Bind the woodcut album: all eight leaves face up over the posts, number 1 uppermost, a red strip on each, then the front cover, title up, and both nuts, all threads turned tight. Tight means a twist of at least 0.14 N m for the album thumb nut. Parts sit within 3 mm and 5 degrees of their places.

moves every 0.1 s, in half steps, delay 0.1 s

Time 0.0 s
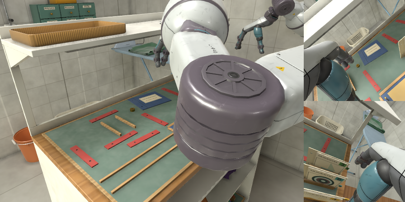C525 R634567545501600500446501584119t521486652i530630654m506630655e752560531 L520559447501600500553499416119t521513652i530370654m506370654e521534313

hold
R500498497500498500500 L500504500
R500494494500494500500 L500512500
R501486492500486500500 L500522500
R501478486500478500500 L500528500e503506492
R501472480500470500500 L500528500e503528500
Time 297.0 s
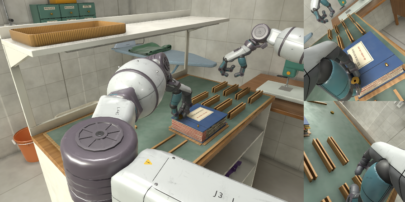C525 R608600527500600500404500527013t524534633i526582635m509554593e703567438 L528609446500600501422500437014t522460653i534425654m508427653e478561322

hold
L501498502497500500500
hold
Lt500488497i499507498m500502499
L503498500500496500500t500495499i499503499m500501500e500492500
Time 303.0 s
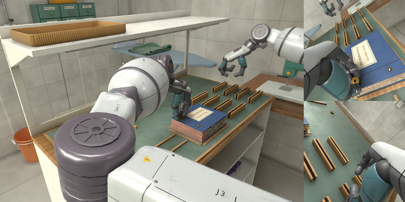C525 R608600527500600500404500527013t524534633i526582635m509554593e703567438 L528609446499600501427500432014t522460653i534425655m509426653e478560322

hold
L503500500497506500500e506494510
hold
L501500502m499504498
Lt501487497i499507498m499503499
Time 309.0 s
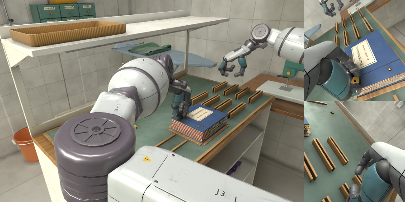C525 R608600527500600500404500527013t524534633i526582635m509554593e703567438 L528609446499600501427500432013t522460653i534425655m508427653e478560322

Le511510522
L503500500497506500500t501483495m500502500
L503500500
hold
L500500500500500500500
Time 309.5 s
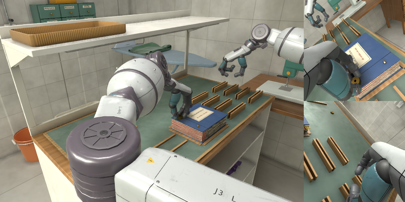C525 R608600527500600500404500527013t524534633i526582635m509554593e703567438 L528609446500600501419500441013t522460653i534425655m508427653e479562324

hold
hold
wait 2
L503500503497496500500t501492498i499505498m500501499
L504500502497488500500t500501500i500501500m500501500
L504498502497478500500i500499500m500499500
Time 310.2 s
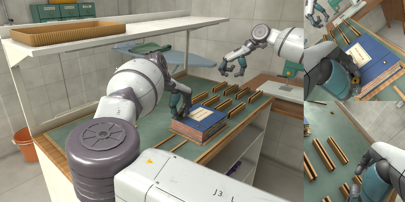C525 R608600527500600500404500527013t524534633i526582635m509554593e703567438 L528609446500600501420501440013t522460653i535425655m508427653e479562324

L503498500498466501500
L503498500500450500500t500499500i500498500m500498500e489458470
L503496497500436500500t501500500i500498500m500498500
L503496497500430500500t501503499i500495500m500495500
L503498497502430499500t502505499i499494500m500493501
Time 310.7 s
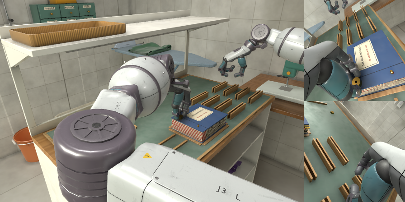C525 R608600527500600500404500527013t524534633i526582635m509554593e703567438 L528609446499600500447500415018t520463654i535423655m508425653e477554318

L502498499502430499500e509436486
L502500499500430500500t500502500m501496501e510460499
L502500499498428501500t499500500i500500499e506506516
L499500498500422500500t499499500e505530527
L500502500500416500500
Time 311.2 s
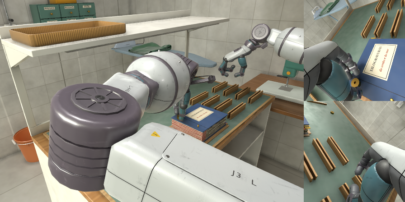C525 R608600527500600500404500527013t524534633i526582635m509554593e703567438 L529608446500600499508499400029t522468653i534417655m509418654e479544316

L503500500498408501500
L503500500497402503500e553466573
L501500502498400504500
L501500502498398504500e569480588
L500502500497396503500e571492587
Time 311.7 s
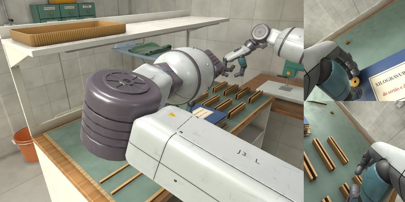C525 R608600527500600500404500527013t524534633i526582635m509554593e703567438 L529608446501600500580499439028t521467653i534418654m509418654e488542331

L502502499496396501500e582476585
L502504499494396502500e595452579
L503500500495396504500e593464573
L502500499497396503500e590476570
L499504498496396501500e584486559
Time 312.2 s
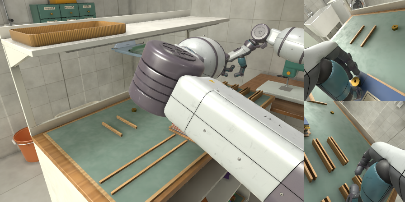C525 R608600527500600500404500527013t524534633i526582635m509554593e703567438 L529609446501600501593499538028t521467653i534418654m509418654e512534354

L498500501496396501500e578498556
L500502500496416501500e560504541
L501500502497456500500
L502498499
hold
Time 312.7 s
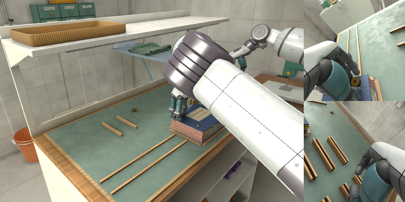C525 R608600527500600500404500527013t524534633i526582635m509554593e703567438 L529609446500600500550500587028t521467653i534418654m509418654e524534362

hold
hold
L500502500500506500500m500501500
L500500500500512500500t500496500i500504500m500505500
L500500500500522500500t500493500i500507500
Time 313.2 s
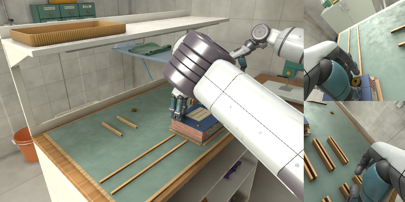C525 R608600527500600500404500527013t524534633i526582635m509554593e703567438 L529609446500600499551501586028t521467653i534418654m509418654e523534362

L500500500500536500500t500490500i500509500m500505500
L500500500500564500500t500497500i500504500m500505500e479466470
L502500499502588499500t500501500i499500500m500501500
L502500496500600500500t500496499i499502499m500502499e456452443
L500500497502602499500t500489497i499505498m499504498e433478436
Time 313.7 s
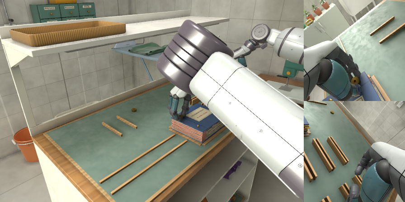C525 R608600527500600500404500527013t524534633i526582635m509554593e703567438 L529609446500600499588500547018t522462653i534423655m509425655e517525353

L500500500503602500500t501484495i499508497m499505497
L500500500503602500500i499509497
L500498500502602499500t501485496i498509498m500506498
L500498500502602499500t502486496e419512414
L498498501503602497500e425516414
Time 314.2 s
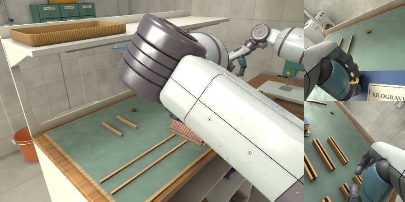C525 R608600527500600500404500527013t524534633i526582635m509554593e703567438 L529609445499600498594500465014t521459652i534424654m508425654e501525338

L500498500503602497500i499509497
L500498500503596497500e437536428
L500498503503588497500
L500498503502580499500
L500498503502572499500e468542470
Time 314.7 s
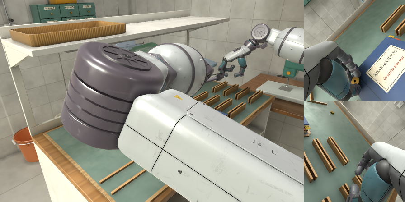C525 R608600527500600500404500527013t524534633i526582635m509554593e703567438 L528609445499600499525500403013t520459653i534425654m509426654e482534318

L500498503500568497500
L500498503500566497500
L500500503500564497500e477586501
L501498504500564497500e482608513
L498502504499568498500
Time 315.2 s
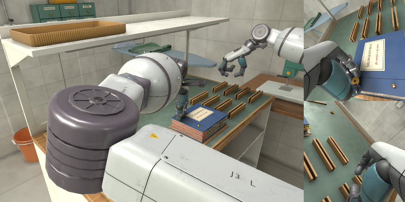C525 R608600527500600500404500527013t524534633i526582635m509554593e703567438 L529609446499600500469500405014t520460653i534426654m509427654e478546315

L500500503499574498500
L501500502500576500500
L501500502499552498500
L501500502497522500500
hold
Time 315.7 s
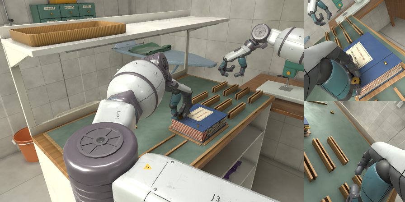C525 R608600527500600500404500527013t524534633i526582635m509554593e703567438 L528609446500600501421501439013t521460653i534425654m509427654e479565324

hold
L501500502499496498500t501486496i498507498m500503499
L503498500499490498500t500494498i499503499m500501499
L503498500499478498500t500501500i500499500m500499500
L504496502498466501500e492474478
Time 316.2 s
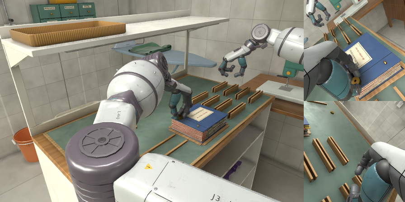C525 R608600527500600500404500527013t524534633i526582635m509554593e703567438 L528609446500600501421500438014t521460653i534425654m509427654e479565324

L503496500498450501500i500499500m500499500
L502496499500436500500t501500500i500499500m500499500e488452465
L502500496502430499500t501501500i500497500m500497500
L503498497502430499500t501504500i500495500m500493500e500440479
L502500499500430500500t501505500i500495500
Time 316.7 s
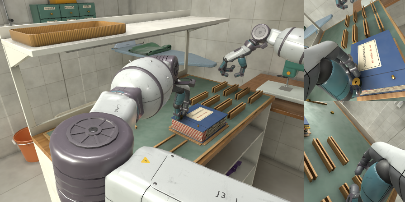C525 R608600527500600500404500527013t524534633i526582635m509554593e703567438 L529608446500600500464500407020t521464653i534422654m509424654e477552316

L502500499500428500500t500503500m500495501e506474500
Re500506500 L502502499500422500500t500501500e506504516
L500502500500418500500t500499500
L500498500500414500500m500499500
L502502499498406501500e541468559
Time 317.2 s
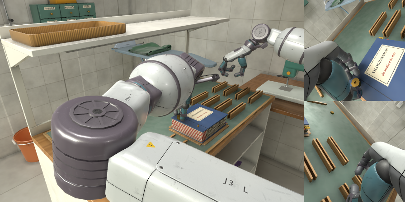C525 R608600527500600500404500527013t524534633i526582635m509554593e703567438 L529608446501600500525500403028t522467653i534418654m509418655e478548318

L503500500497400503500
L503500500497398503500e565472587
L501502502497398503500
L500502500497396503500e572488586
L502504499494396502500e585472585
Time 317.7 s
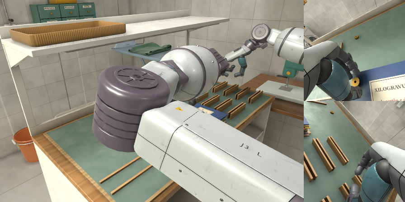C525 R608600527500600500404500527013t524534633i526582635m509554593e703568438 L529608446502600501594499467028t522466653i534418654m509418654e495542340

L503502500494396502500e600442578
L503500500495396504500e596456570
L499500498495396504500e587478562
L499504498496396501500e583488558
L499504498496396501500e577494552
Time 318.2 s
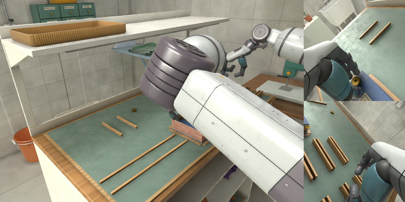C525 R609600527500600500404500527013t524534633i526582635m509554593e703568438 L529609446500600500582500558028t522466653i534418654m509418654e517533357

L500502500496424501500e558500539
L501498502497464500500
L502500499
hold
hold
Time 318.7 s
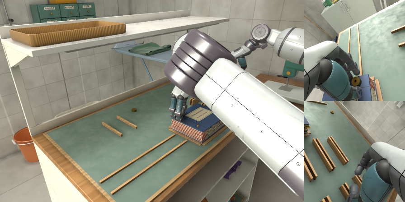C525 R608600527500600500404500527013t524534633i526582635m509554593e703568438 L529609446500600500549500587028t521466653i534418654m509418654e524533362

hold
L500500500500506500500t500498500i500502500m500502500
L500500500500514500500t500495500i500505500m500505500
L500500500500524500500t500492500i500508500m500509500
L502500499500536500500t500496500i500505500m500505500e492478485
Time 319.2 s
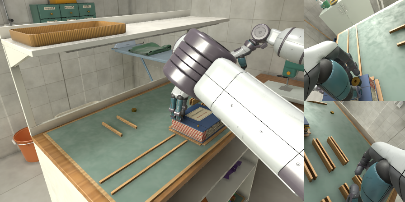C525 R608600527500600500404500527013t524534633i526582635m509554593e703568438 L529609446500600499555501583022t522464653i534421654m509421654e523532361

L502500499500562500500t500501500m500505500
L502500499500588500500t500497499i499502499m500500499e467456457
L502500499500600500500t499491497i499505498m500503498
L502500499502602499500t500484495i498507497m500505497e428486436
L500500500502602499500i498508498m500506498
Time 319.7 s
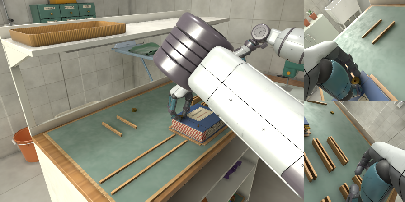C525 R608600527500600500404500527013t524534633i526582635m509554593e703568438 L529609446500600498596501529015t522460653i534424654m509425654e513524350

L499498498503602500500e420494421
L500498500503602500500i499508498m500506498e426492419
L500498500503602497500t502486496e426500416
L500498500503604497500
L500498500503602497500e426532419
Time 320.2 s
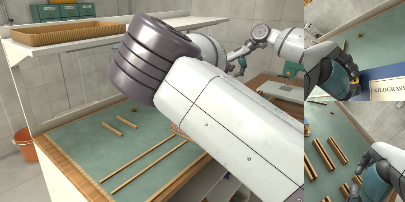C525 R608600527500600500404500527013t524534633i526582635m509554593e703567438 L529609445499600498586500448013t521459652i534424654m509426654e498524334

L500498500502594499500
L500498503502586499500e450536443
L500498503500578497500
L500498503500570497500
L500498503502566499500
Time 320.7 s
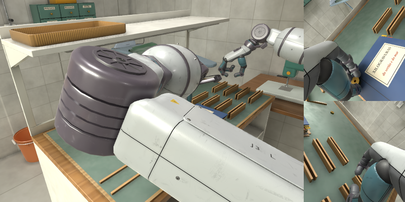C525 R608600527500600500404500527013t524534633i526582635m509554593e703568438 L528609445499600499512499401013t521459653i534425654m509426654e482535317

L500498503502566499500
L500500503500566497500e479578503
L500500503500566497500
L500500503499566498500
L500500503499570498500
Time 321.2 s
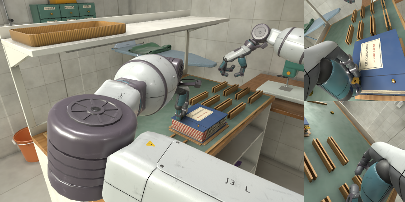C525 R608600527500600500404500527013t524534633i526582635m509554593e703567438 L528609446499600501453500412013t522460653i534425654m509427654e477552317

L503500503499574498500
L503500503499556498500
L501500502499528498500
hold
L503500500497500500500
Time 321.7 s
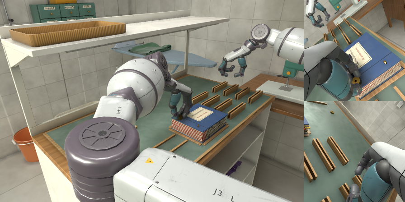C525 R608600527500600500404500527013t524534633i526582635m509554593e703567438 L528609446500600501420501441013t523460653i534425654m509427653e479562324

hold
Lt501486496m499503498
L503500500497498500500t500493498i499503499m500502499
L504500502497494500500t500501500i500499500m501500500
L504498502498484501500m501499500e496484490
L504498499498472501500i500499500
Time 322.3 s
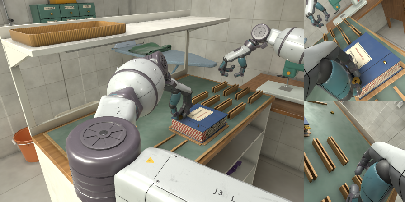C525 R608600527500600500404500527013t524534633i526582635m509554593e703568438 L528609446500600501421500438016t523462653i534424654m509427653e479560323

L503498497499456498500t500499500i500499500m500498500
Re500498500 L503498497499440498500t500500499i500498500m500498500e490450464
L503498497500432500500t501503499i500495500m500494500
L504496499500430500500t500505500i500495500m500493501
L502498499500430500500t499505500e508436485
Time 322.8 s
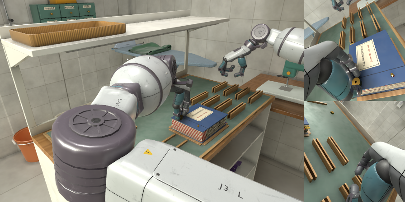C525 R608600527500600500404500527013t524534633i526582635m509554593e703568438 L529608446500600499459499409022t523465653i534421654m510423653e478548316

L500500497500430500500t499502501m500496501
L500500497501428502500t499499500e507484505
L502502499501424502500e502530520
L500504500500420500500
L501500502498412501500
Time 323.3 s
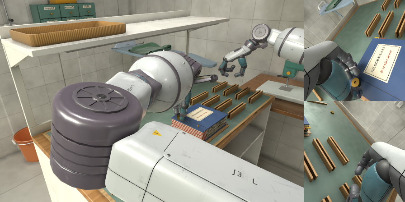C525 R608600527500600500404500527013t524534633i526582635m509554593e703568438 L529608445500600500517500401029t522467653i534418654m510418654e479544317

L501498502498404501500
L503500500500400503500e557472578
L500502500498396504500
L500500500497396503500e572484588
L501502502496396501500
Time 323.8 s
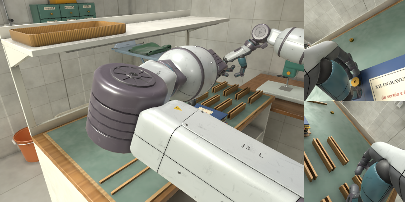C525 R608600527500600500404500527013t524534633i526582635m509554593e703568438 L529608446501600501586499449028t522467653i534418654m510418654e490540333

L501502502494396502500e587472581
L502504499495396504500e597452575
L502498499495396504500e590468567
L502500499496396501500e587482562
L497504500496396501500e584490559
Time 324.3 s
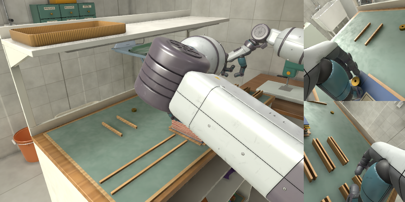C525 R608600527500600500404500527013t524534633i526582635m509554593e703567438 L529608446501600501592499539028t522466653i534418654m510418654e510534353

L497502500497402503500e566504548
L500500500496438501500
L502498499497476500500
L502500499m499501500
hold
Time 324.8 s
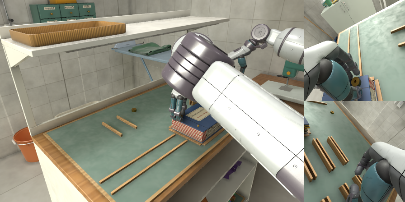C525 R608600527500600500404500527013t524534633i526582635m509554593e703568438 L529609446500600500549500587028t522466653i534418654m510417654e523535362

Lt500499500i499501500m500502500
L500500500500506500500t500495500i499505500m500505500
L502500499500514500500t500492500i500508500m500505500
L502498499500524500500t500491500i500505500m500505500
L502498499500536500500t500502500i500505500m500505500
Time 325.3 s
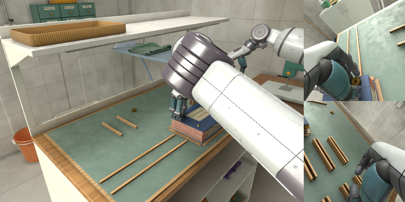C525 R608600527500600500404500527013t524534633i526582635m509554593e703568438 L529609446500600499553501585020t522463653i533422655m509421655e523534361

L502500499500550500500i500500499m500505500e486474481
L503500500500562500500t500494498i499505499m500502499
L503500500500570500500t501487497i499507498m500503498e475464466
L501500502502572499500t501482495i498510497m500504497
L500500500503570500500t501485496
